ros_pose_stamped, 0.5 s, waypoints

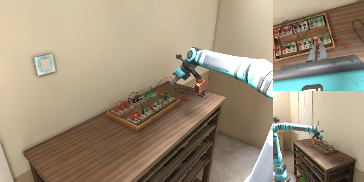R 655 -93 179, 59 12 -80, 24 -97 3, 9. Base. Camera -187 695 632, 77 -48 -41, -54 -84 -1
pose: {position: {x: 0.6550, y: -0.0931, z: 0.1795}, orientation: {x: -0.942, y: -0.119, z: -0.314, w: 0.025}}
gripper: {position: 0.0093}
base: {forward: 0.0000, left: 0.0000, turn_left: 0.000}

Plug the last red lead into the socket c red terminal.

pose: {position: {x: 0.6552, y: -0.0775, z: 0.1573}, orientation: {x: -0.943, y: -0.123, z: -0.306, w: 0.043}}
gripper: {position: 0.0000}
